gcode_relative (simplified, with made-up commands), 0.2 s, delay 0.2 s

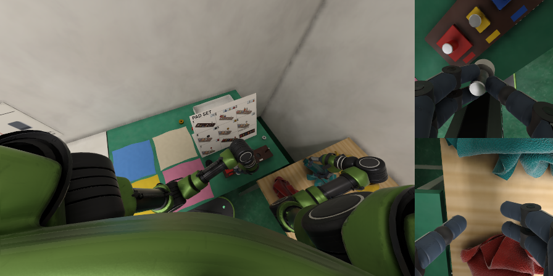R 372 -530 927, 0 0 -100, -78 -62 0, 34, tips 0 -26 145, 12 25 146, -12 25 146. L 312 -142 923, 2 10 -100, -26 -96 -10, 4, tips 0 9 145, 12 -12 147, -12 -10 146. Base. Head 8 62. Camera 96 7 1660, 47 7 -88, 14 -99 0

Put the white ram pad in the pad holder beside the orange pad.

T1 G91 G1 X0.0 Y0.0 Z0.0 A0.0 B0.0 C0.0 S34.5
T2 G91 G1 X22.6 Y-24.2 Z-0.9 A0.4 B-0.3 C0.0 S0.0
